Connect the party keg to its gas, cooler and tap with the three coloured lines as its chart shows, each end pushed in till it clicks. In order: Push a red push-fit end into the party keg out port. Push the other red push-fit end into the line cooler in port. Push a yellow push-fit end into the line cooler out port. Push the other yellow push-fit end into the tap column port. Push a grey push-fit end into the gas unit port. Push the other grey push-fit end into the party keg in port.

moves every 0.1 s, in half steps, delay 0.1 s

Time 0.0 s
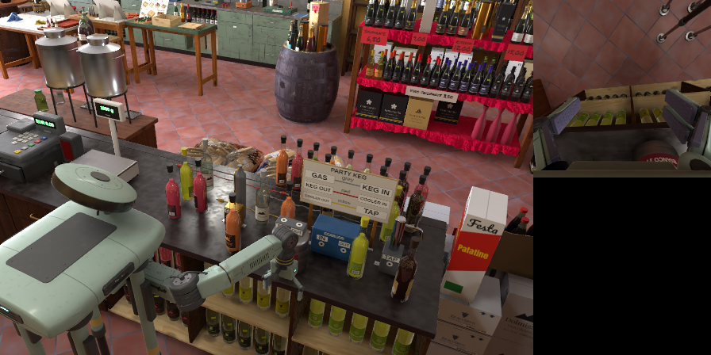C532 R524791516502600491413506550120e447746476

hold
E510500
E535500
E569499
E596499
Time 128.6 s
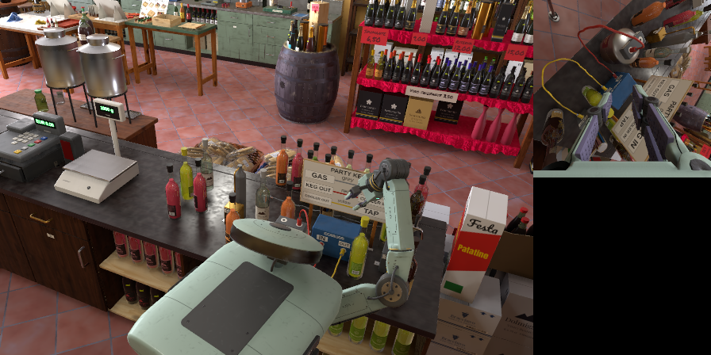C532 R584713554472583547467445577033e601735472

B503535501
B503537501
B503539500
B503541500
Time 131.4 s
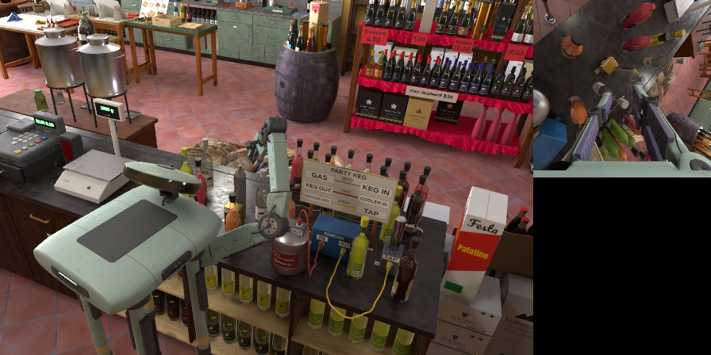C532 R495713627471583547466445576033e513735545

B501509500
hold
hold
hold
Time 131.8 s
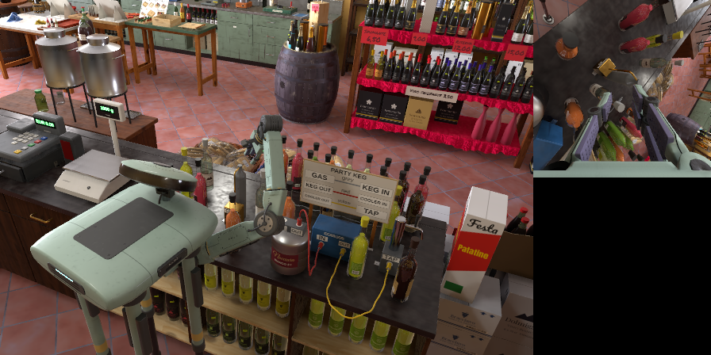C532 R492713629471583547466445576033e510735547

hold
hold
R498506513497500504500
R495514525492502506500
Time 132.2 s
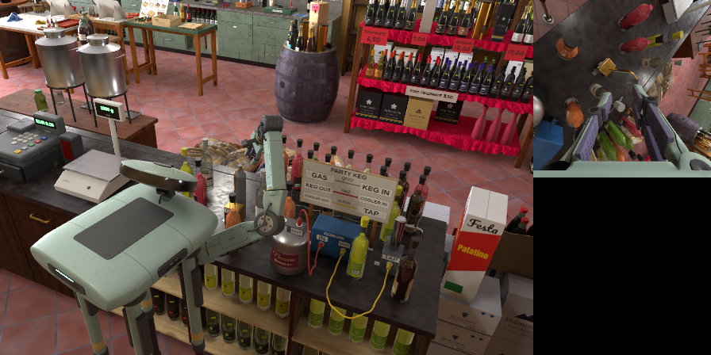C532 R492713629471583547466445576033e510735547

R492526549486502512500
R490536568481504516500
R492546583478506518500
R494554589477508516500
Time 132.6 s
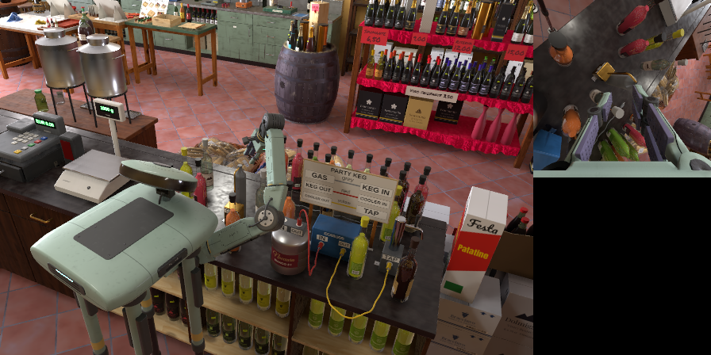C532 R491718638465585540472450582033e511735556

R499558589477510516500
R503560589478514514500
R510562585479516511500
R514566583480516508500
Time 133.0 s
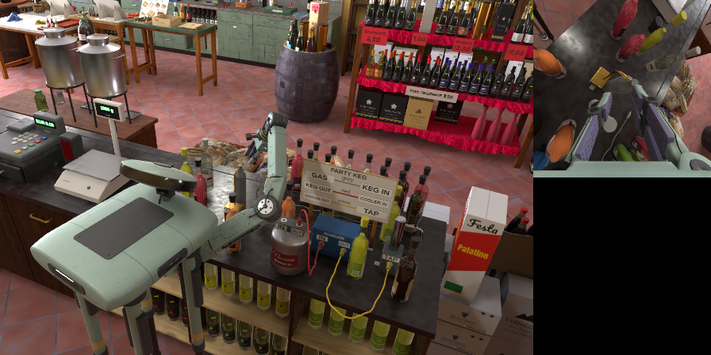C532 R491730657457586528483462591033e509737573

R521570579480516506500
R525572577483520502500
R530574575484522499500
R533576568485522497500
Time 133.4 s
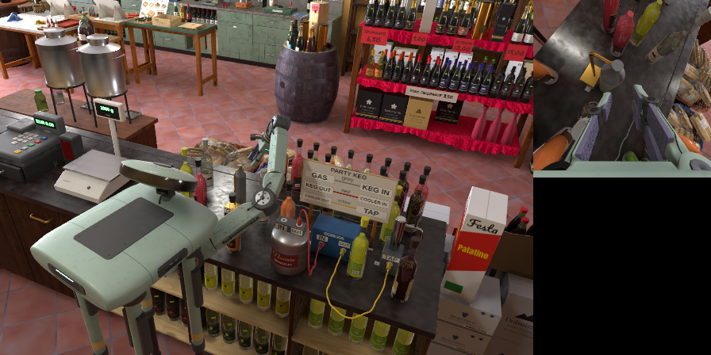C532 R494744674455587520496476597033e506741588

R538578564488522495500
R543580561489524492500
R545580556493524490500
R542580550494524489500
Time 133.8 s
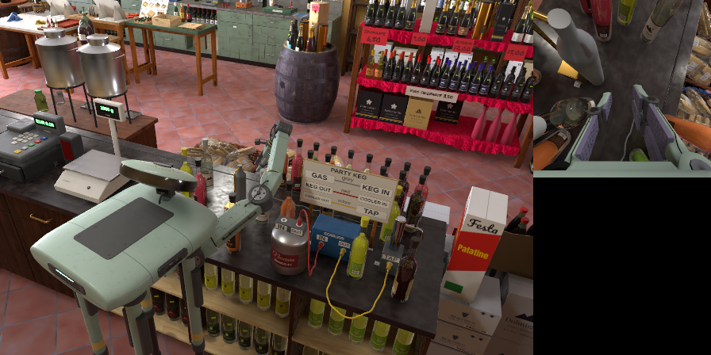C532 R502760687460590517511486598033e502745600

R539574541496520488500
R536568535497518490500
R535564532499518489500
R533564528500516491500
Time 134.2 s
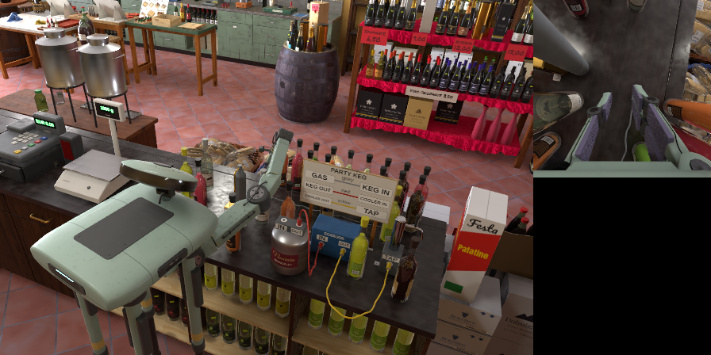C532 R510776696469593518524489596033e500751606

R526558525502514490500
R522554520503512492500
R518550518501510493500
R515550517502508495500
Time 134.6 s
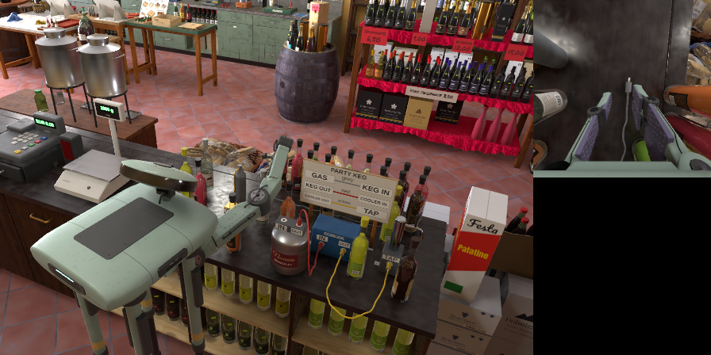C532 R515788702477595521533487593033e501756607

R511550517502508495500
R507548514502506495500
R504544512501504497500
R501542511501502497500
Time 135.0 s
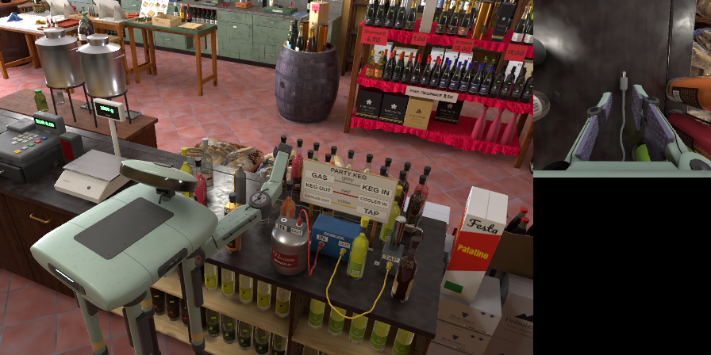C532 R518799705482596523538485591033e502760607

R500530509502502499500
R498520505
hold
R500502500
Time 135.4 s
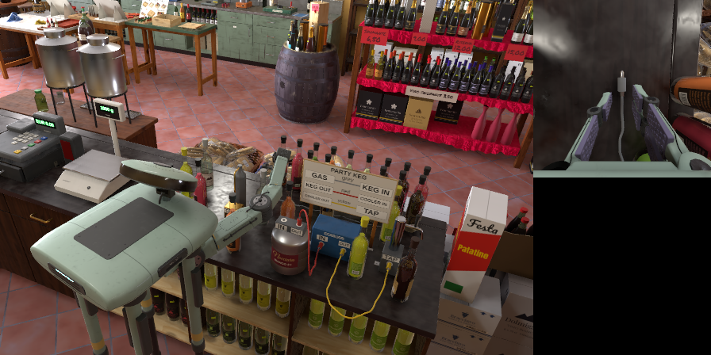C532 R518805707482596524539485591033e503764607

hold
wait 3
R501500497
hold
hold
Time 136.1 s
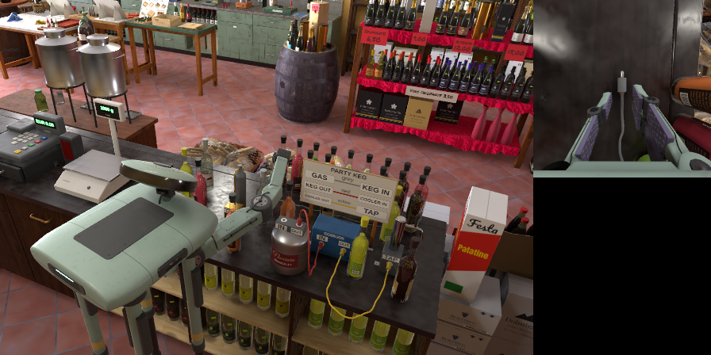C532 R518806707483596524539484591033e503764607

hold
R498506501499500498495
R497514504
R495526507
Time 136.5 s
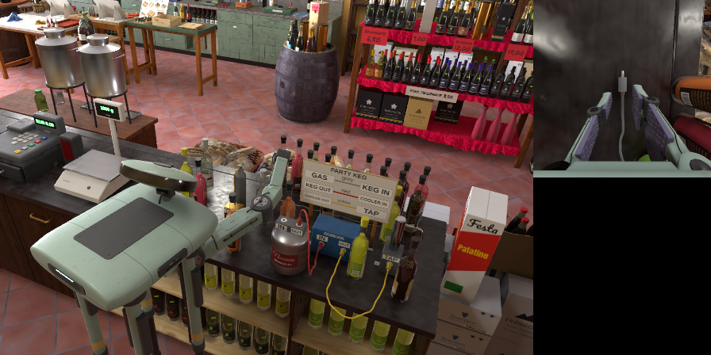C532 R518806707483596524539484591031e504764607

R494536510502500499500
R494542510
R494540510
R495530507
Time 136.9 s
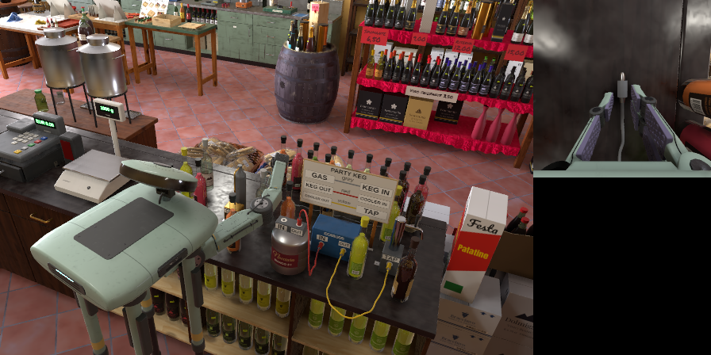C532 R517814709484596524539484591028e504767607

R496520505
hold
hold
hold
